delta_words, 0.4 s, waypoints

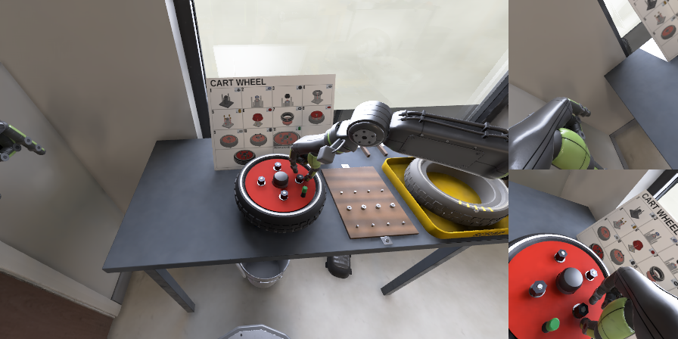R 129 405 392, 0 100 0, -69 0 73, 12, tips 15 28 125, 15 66 126, 6 44 74, -10 40 66, -21 39 59. L -436 270 269, 0 100 0, 7 0 -100, 72, tips 16 12 123, 15 -105 124, 6 -44 74, -10 -40 66, -21 -39 59. Base. Head -4 45. Camera 522, 0 71 71, 100 0 0

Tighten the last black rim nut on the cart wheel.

R left 10 near 30 tipaway 0 close 1t501501499i500500500m500500500r500500500l500500500 L left 1 close 1t500500500i499500500m500500500r500500500l500500500 B500500499
